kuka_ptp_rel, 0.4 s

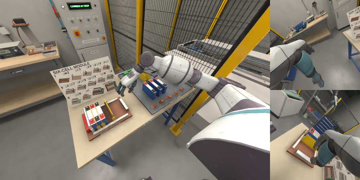R joints 60 60 -41 117 102 -68 -57, 567 -180 162, 15 17 -97, -13 98 15, 37, tips 22 29 153, 30 87 154, 5 87 154. L joints 61 119 -41 135 77 -53 57, 456 519 329, 1 -1 -100, -94 -34 0, 119, tips 21 13 152, 30 -130 154, 6 -130 154. Torso joints 507. Base. Head -28 46. Camera 168 -38 618, 61 -33 -72, -47 -88 0

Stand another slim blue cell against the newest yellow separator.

R: PTP_REL {A1 -0.57, A2 3.66, A3 1.80, A4 -4.12, A5 4.14, A6 -4.72, A7 -4.58}
L: PTP_REL {A1 0.03, A2 0.04, A3 -0.06, A4 0.00, A5 0.02, A6 0.05, A7 -0.03}
